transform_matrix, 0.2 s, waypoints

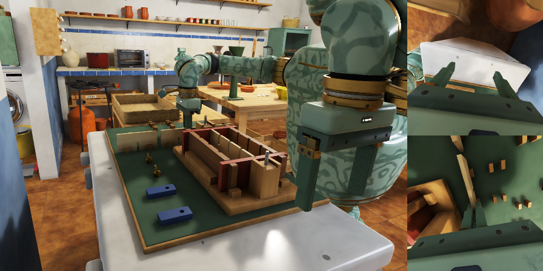R 493 -216 61, 0 0 -100, 8 -100 0, 5. L 468 393 166, -1 0 -100, 100 9 -1, 88. Base. Camera 740 632 347, -32 -89 -32, -94 33 4
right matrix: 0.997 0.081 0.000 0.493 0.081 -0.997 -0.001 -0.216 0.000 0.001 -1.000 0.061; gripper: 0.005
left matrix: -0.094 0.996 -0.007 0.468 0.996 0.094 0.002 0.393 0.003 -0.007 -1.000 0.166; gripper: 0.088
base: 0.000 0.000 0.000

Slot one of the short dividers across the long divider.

right matrix: 0.996 0.091 -0.006 0.493 0.091 -0.996 0.000 -0.216 -0.006 0.000 -1.000 0.111; gripper: 0.000
left matrix: -0.103 0.995 -0.008 0.468 0.995 0.103 0.000 0.393 0.001 -0.008 -1.000 0.166
